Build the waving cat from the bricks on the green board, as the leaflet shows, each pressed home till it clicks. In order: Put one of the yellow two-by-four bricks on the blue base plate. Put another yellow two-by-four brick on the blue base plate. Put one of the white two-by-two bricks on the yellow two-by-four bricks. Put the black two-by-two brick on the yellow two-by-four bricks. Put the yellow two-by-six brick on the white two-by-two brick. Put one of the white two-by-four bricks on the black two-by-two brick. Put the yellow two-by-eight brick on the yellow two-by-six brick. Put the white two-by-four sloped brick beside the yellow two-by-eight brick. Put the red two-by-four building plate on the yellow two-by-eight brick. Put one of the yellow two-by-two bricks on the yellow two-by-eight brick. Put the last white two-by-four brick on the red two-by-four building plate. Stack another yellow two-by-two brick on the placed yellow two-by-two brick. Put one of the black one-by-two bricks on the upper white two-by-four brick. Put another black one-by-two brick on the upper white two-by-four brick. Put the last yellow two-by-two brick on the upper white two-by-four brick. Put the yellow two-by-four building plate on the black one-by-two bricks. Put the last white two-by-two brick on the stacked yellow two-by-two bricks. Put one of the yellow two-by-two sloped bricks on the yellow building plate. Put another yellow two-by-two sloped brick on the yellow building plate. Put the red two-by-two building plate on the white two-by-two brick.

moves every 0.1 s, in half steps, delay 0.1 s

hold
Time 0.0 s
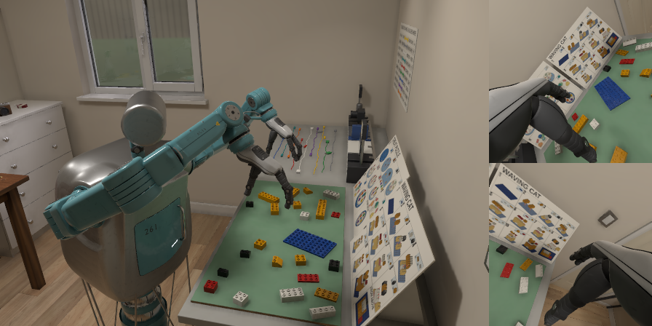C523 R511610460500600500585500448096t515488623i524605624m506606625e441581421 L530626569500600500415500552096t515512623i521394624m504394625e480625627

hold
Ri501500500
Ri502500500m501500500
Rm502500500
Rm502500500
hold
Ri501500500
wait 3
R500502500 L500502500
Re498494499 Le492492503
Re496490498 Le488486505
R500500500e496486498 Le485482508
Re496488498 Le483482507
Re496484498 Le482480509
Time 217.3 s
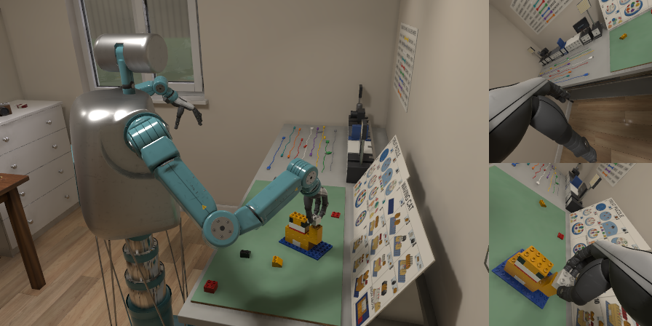C523 R553657512499600499567501574025t515526624i524567625m506567625e482631456 L430626674500600500410500457096t515512623i521394624m504394625e338594654

R503520504
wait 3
R500500500
hold
R502502501
R502504501
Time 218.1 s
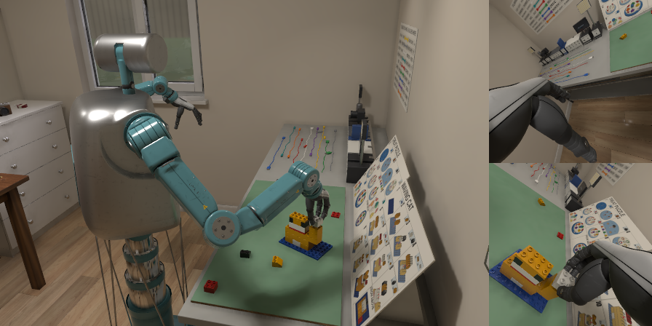C523 R553659512500600500568500574025t515526624i524567625m506567625e481632457 L430626674500600500410500457096t515512623i521394624m504394625e338594654

R502504501
R502506501
R500506500
R500508500
R500510500
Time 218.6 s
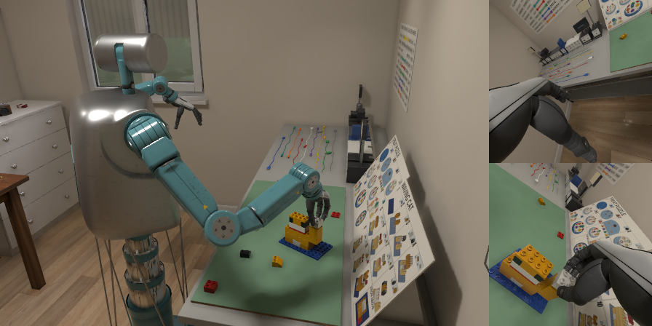C523 R554661513500600500568500574025t515526624i524567625m506567625e481632457 L430626674500600500410500457096t515512623i521394624m504394625e338594654

R498514499
R498520499499502502500
R498524499
R498524499
hold
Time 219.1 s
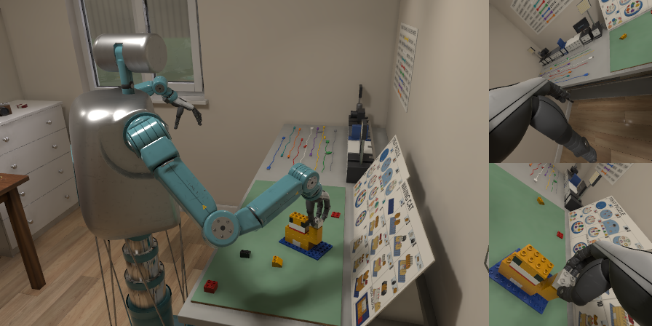C523 R554661513501600500568499573025t515526624i524566625m506567624e481633457 L429626674500600500410500457096t515512623i521394624m504394625e338594654

R498518499
R498512499
R498512499
R498512499
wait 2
R498504499
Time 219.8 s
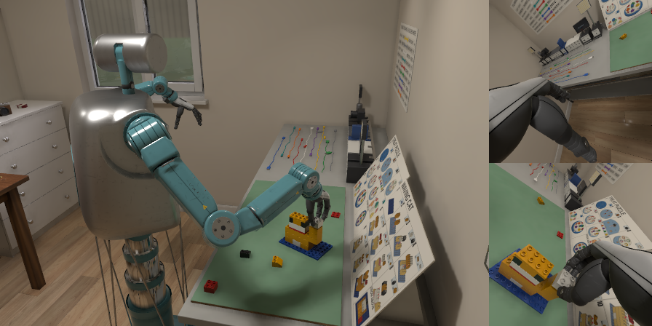C523 R554661513500600500568500573025t515526624i524566625m506566624e481632457 L430626674500600500410500457096t515512623i521394624m504394625e338594654

R498496499
R498494499
hold
R500498500
R500504500
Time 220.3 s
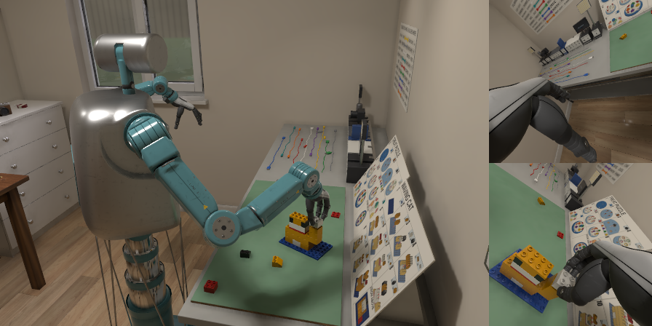C523 R553660513499600500568501573026t515526624i524566625m506567624e481632457 L430626674500600500410500457096t515512623i521394624m504394625e338594654

R500506500
R500508500
R500510500
R500514500
R498518499
